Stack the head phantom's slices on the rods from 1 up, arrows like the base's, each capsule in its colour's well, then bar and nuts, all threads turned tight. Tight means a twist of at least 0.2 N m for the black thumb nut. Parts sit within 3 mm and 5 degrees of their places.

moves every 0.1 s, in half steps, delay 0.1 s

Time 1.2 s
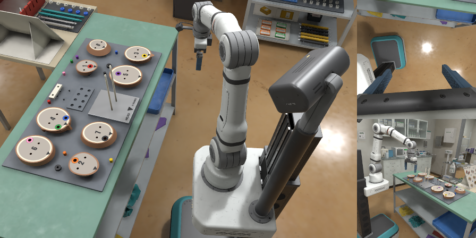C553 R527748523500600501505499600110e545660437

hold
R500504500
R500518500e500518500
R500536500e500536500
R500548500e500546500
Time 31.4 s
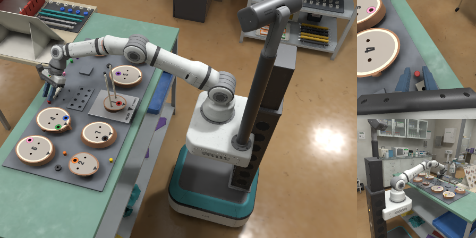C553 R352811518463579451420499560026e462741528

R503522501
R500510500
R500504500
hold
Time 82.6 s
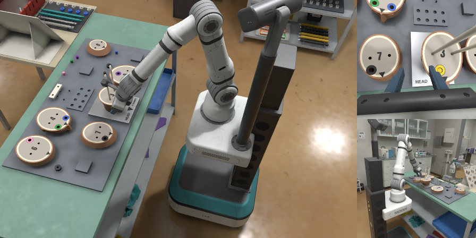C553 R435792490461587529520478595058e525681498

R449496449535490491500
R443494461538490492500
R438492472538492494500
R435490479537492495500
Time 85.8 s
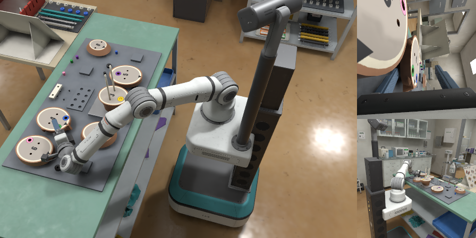C553 R373807475454516587493401514079e470749461

R488500524
R491500516499502498460
R493500511492502496460
R495500508485500493460
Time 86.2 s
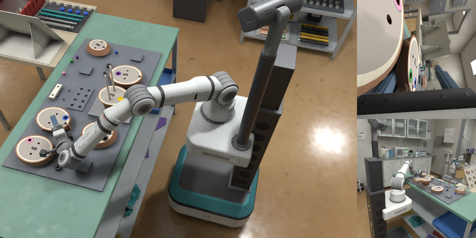C553 R371807480454516587492401514079e468749464

R498500505482500492460
R500506504484500491460
R501510497492500495460
R503508497497500499466
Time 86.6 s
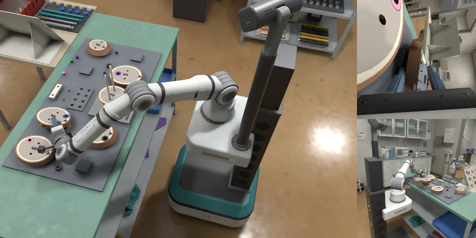C553 R370808481456529585487404526043e469745466

R502506495
hold
hold
R503504497497500499490
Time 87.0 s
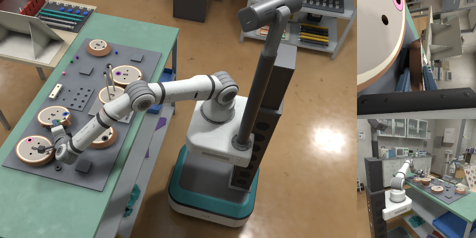C553 R370809480456529585487404526026e469745466

R503504497497500497490
R503502497497500497490
R502492495499500498500
R504476494502500499500
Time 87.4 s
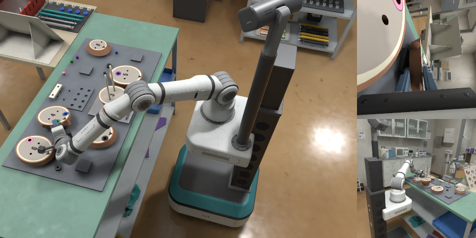C553 R370809480455529585487404526026e469745466

R505452492507500502500
R505434492511500507500
R504438492512500508500
R502458495510500505500
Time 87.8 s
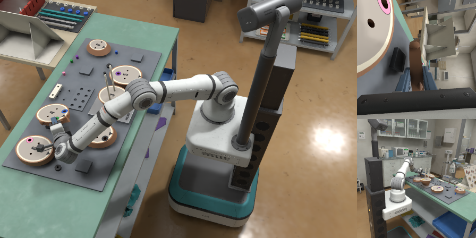C553 R371800479455525586489403522025e470741465

R501478497
hold
hold
R500498500503500503500
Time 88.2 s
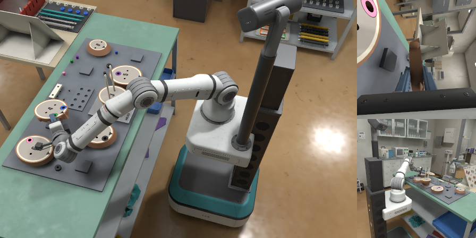C553 R372795478455521587490402519025e471740465

hold
hold
R508486504
R517472506503498501500
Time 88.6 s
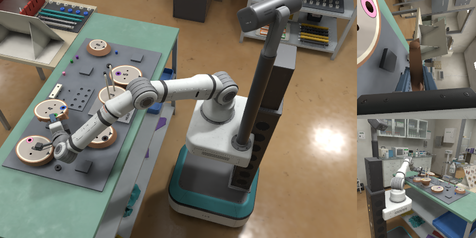C553 R371795478455520587491402518025e471740465

R534448511505496502500
R546430515505496502500
R556416518506494504500
R561412520508494504500
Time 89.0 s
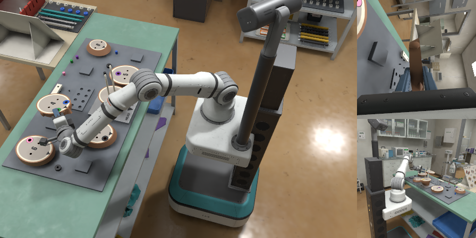C553 R378786480452518586491402516025e477728467

R565412521508494504500
R566412522506496504500
R570416523506494504500
R573420524508494505500
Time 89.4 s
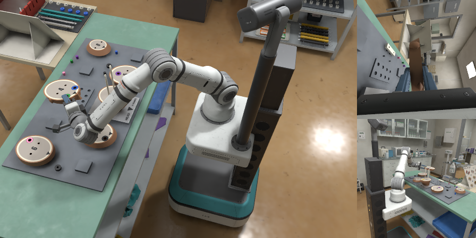C553 R391768485448514584493401512025e490708473

R577426525508494505500
R581432528508494505500
R587444532508492505500
R590456537508492505500
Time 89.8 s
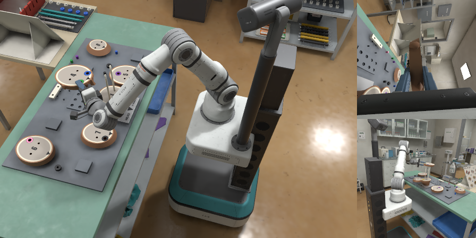C553 R408752490443509581495400507025e506693480

R595476537507492506500
R596492539507492506500
R584506537507494506500
R569516532506496504500
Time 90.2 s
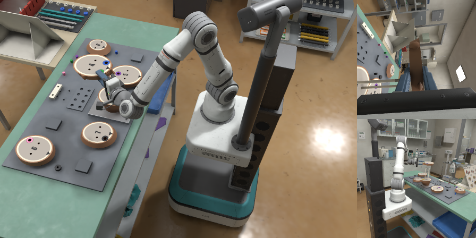C553 R428747498437503577499400502025e523683489

R544522520
R521522511503500501500
R506512504
hold
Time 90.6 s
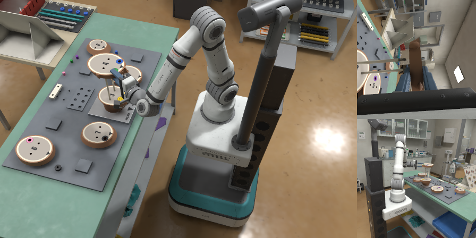C553 R438751502435500576500400500025e528682491

hold
hold
hold
R500502500
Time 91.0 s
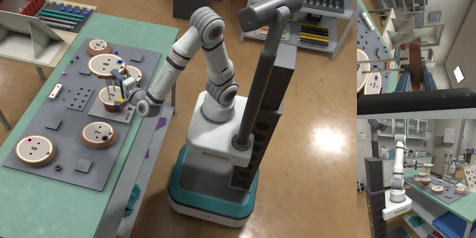C553 R438752503435500576500400500025e527682491

R500508500501500504500
R498510501
R498510501
R500508500
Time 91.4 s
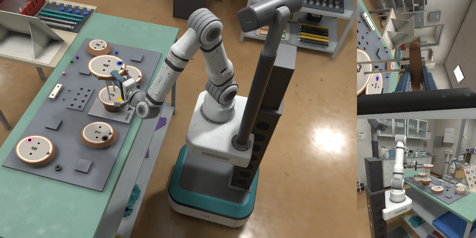C553 R438754503435500576501400500025e526682490

R502508499
R502508499
R500510500
R500510500
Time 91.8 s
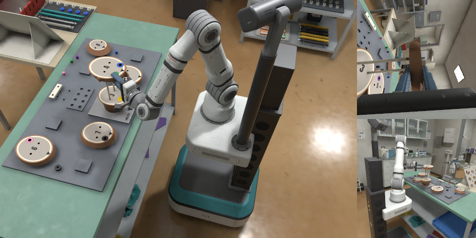C553 R438756503435500576501400501025e524683489

R500508500
R501508502
R501508502
R502510499
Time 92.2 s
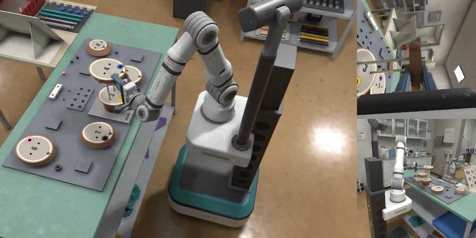C553 R438759503435500576501400500025e522684488

R502508499
R500506500
hold
hold
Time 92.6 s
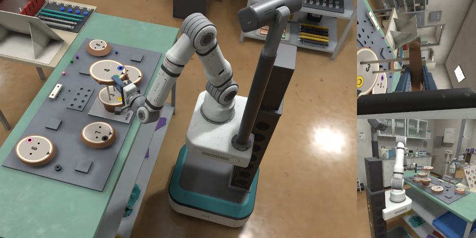C553 R438761503435500576501400500025e521685487

hold
R502510499
R502526499
R500552500
R500572500
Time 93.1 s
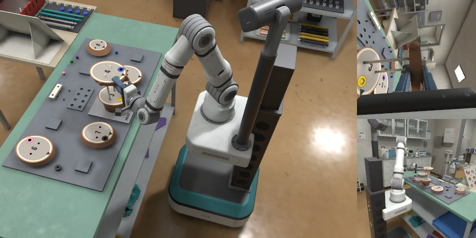C553 R438763503435500576501400500025e519686485

R500582500503500501500
R502580499
R503564501500500500500
R501546502499500498500
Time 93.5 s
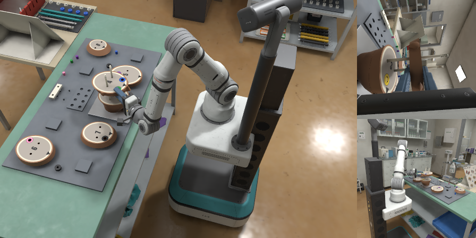C553 R438780502435499576501400500025e506695477

R501530502497500499500
R500522500497500499500
R502512499
hold
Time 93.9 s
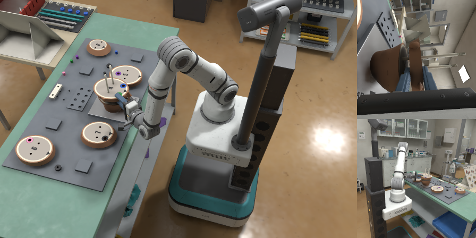C553 R438788503435502576500400502025e501699474

R500498500
hold
R500498500500500500510
R500498500500500500505
hold
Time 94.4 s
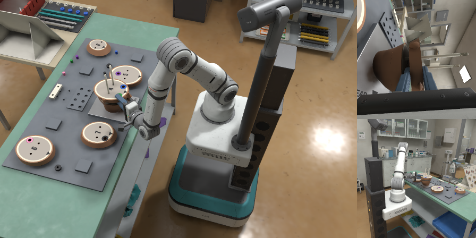C553 R438789503435503576499400503028e501699473

hold
R500496500
hold
R501496497
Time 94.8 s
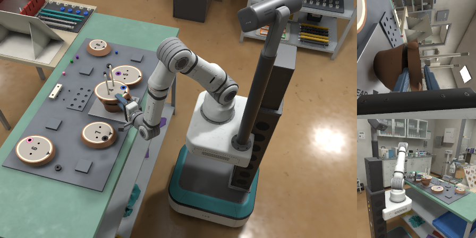C553 R438790503435503576499400503032e500700473

R507496491
R515494484
R523494475
R527494471
R529488468
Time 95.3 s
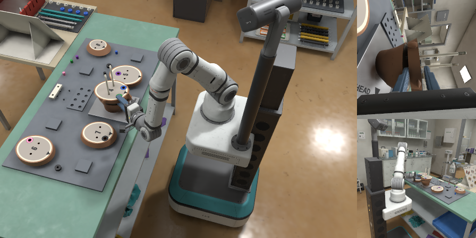C553 R440789500435503576499400503032e502699472

R527478471
R522466485498504501500
R514454503494508502496
R508442533489516506500
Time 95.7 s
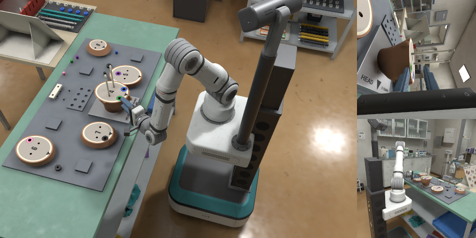C553 R445785494436503576499400504030e508696470

R498436558485522510500
R495434572481528511500
R494434577478530510500
R494436575478530510500
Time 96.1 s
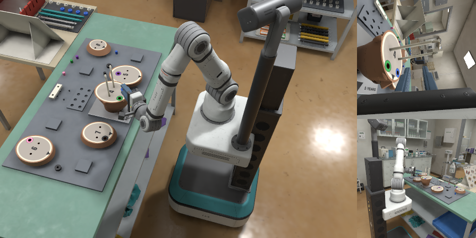C553 R446772505448508585507401514026e516688482

R491440574478530510500
R490448570476528509500
R487452569476528509500
R483456568475528507500
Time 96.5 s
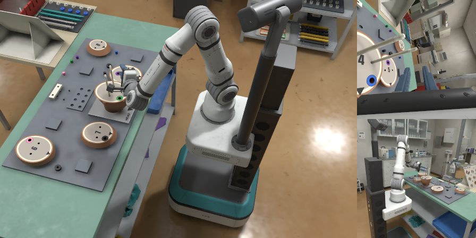C553 R444759521466521592518406528026e524682495

R476464567472528506500
R469472567472524504500
R462480565469522503500
R455492564467520502500
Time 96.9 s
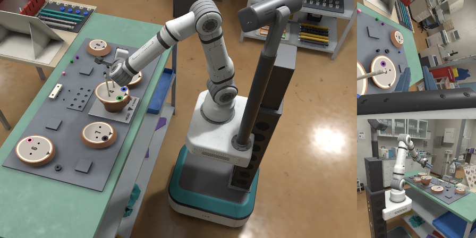C553 R440751536483538591530414542026e526681502

R446502561467516502500
R439514559466512500500
R434526557463508499500
R426538553462504501500
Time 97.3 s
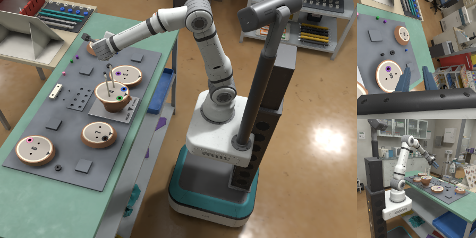C553 R429751549494560580537427558026e519683507

R421548551462498501500
R419558547463494503500
R420564544463492505500
R421568540467492508500
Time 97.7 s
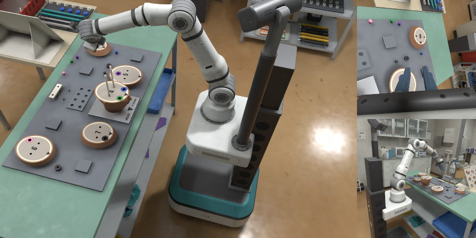C553 R412761561493580559537447576026e505690514

R420570538469490509500
R422574537472488510500
R425574539473488512500
R425574539476488515500
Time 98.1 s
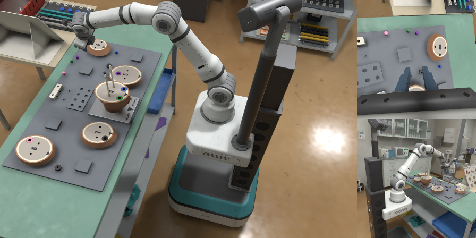C553 R395776570485591538534468589026e491700524

R425576540479490518500
R428576542480490520500
R429574545482490520500
R434568546486492520500
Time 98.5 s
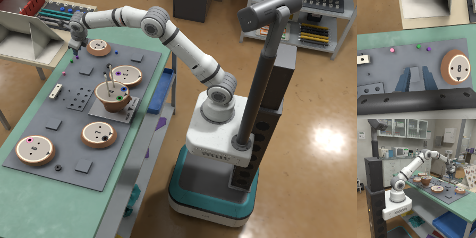C553 R379792579471593521529488595026e480714535

R441562541491494521500
R456544531494496517500
R473528521495498510500
R488514509
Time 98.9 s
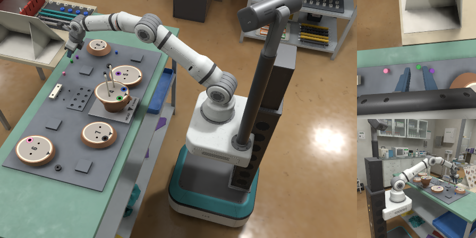C553 R366804588458590512526499597026e473728544

R498504501501500502500
hold
hold
hold
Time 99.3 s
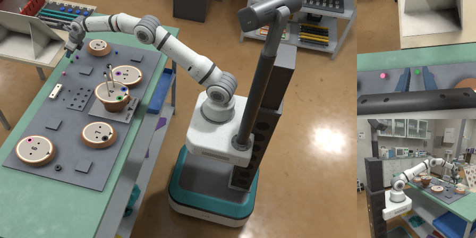C553 R365806590455589512526500597026e473730545

hold
R499512498
R499524498500498500500
R500534500499498498500
R501534502
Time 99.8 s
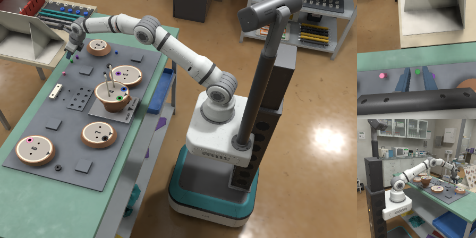C553 R365808589456589511525500597026e472731545

R500532500
R502526499
hold
R500500500
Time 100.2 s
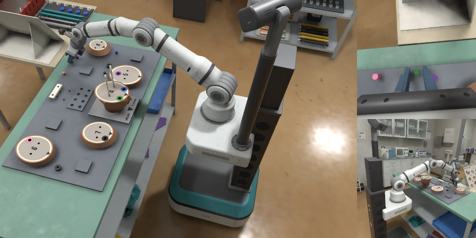C553 R365815590456589511525500597026e471734546

R500498500
R500500500502500499484
hold
R499498498500500500500
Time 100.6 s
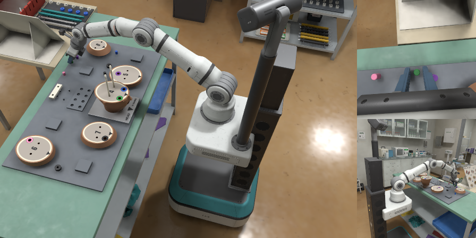C553 R365816590456589511525500597026e471734546

hold
R500500500
hold
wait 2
R500486500
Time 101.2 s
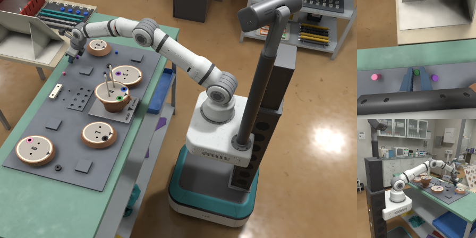C553 R365815589456589511525500597013e471734546

R502470499
R508450497
R518444491
R542456480
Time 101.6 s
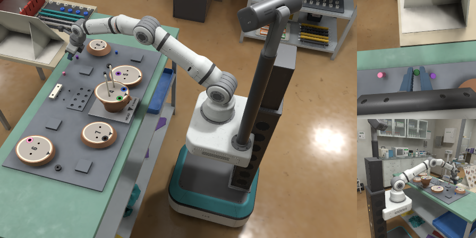C553 R366808589456589512525500597013e472731545

R567474467
R587484457
R595486452
R598486449
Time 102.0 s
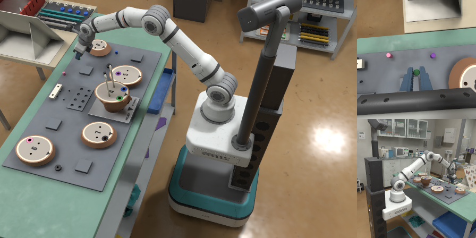C553 R381803582456589512525500597013e482715541

R598484447
R597482445
R594478444
R591476441
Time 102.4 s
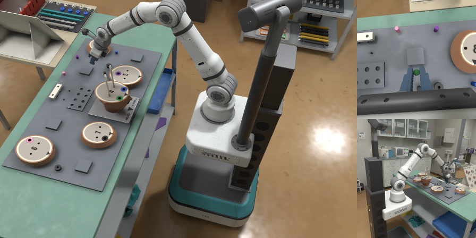C553 R401799570456589512525500597013e496698533

R590474439
R587470436
R584468435
R579466430
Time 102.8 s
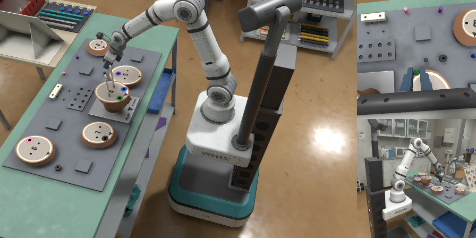C553 R420793556456589512525500597013e513686524

R573464426
R567460422
R559460416
R548460410
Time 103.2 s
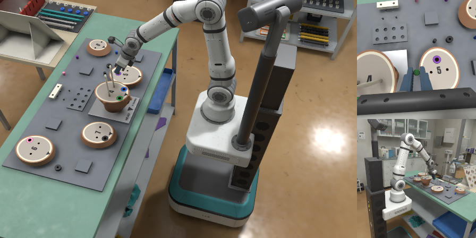C553 R436786540456589512525500597013e531679515

R537464403
R519472397
R503484392
R489498402
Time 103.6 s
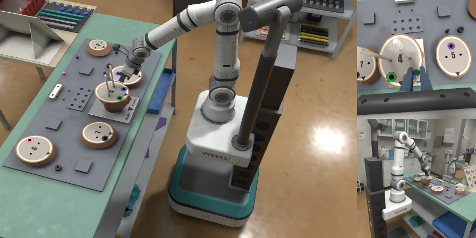C553 R442779519456589512525499597013e546677509

R481510420
R483518449
R488522474
R497514491
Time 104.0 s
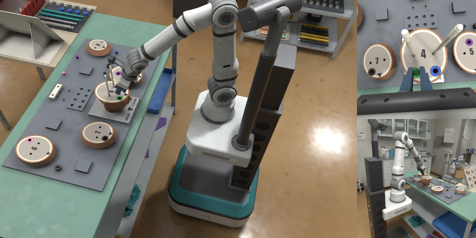C553 R439781504456589512525500597013e542677507

hold
hold
hold
hold
hold
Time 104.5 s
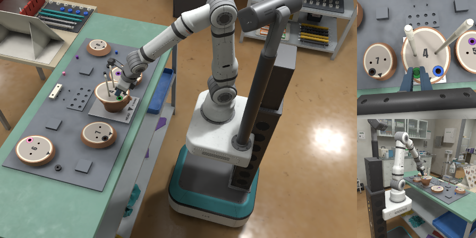C553 R439783504456589511525500597013e540677507

R502508499
R504518499
R503522497501500502500
R504522499
R502518499
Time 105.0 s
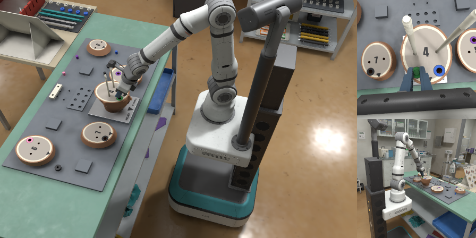C553 R439786504456589512525500597013e539678507

R500514500
R500508500
hold
hold
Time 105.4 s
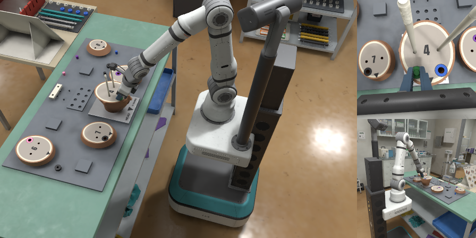C553 R440789503456589512525500597013e537678506

R500500500500500500510
R500500500500500500508
hold
hold
